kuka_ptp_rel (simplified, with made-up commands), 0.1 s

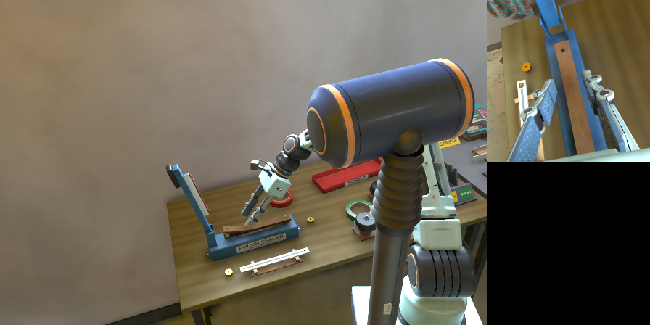R joints 1 43 49 102 11 34 98, 374 455 122, -21 60 -77, 94 34 0, 42. Torso joints 243. Base. Camera -522 267 965, 81 16 -57, 10 -99 -13

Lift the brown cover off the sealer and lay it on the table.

PTP_REL {A1 3.82, A2 -0.02, A3 1.26, A4 1.20, A5 -0.70, A6 1.02, A7 -1.55}
SET_torso({t1 -1.0})
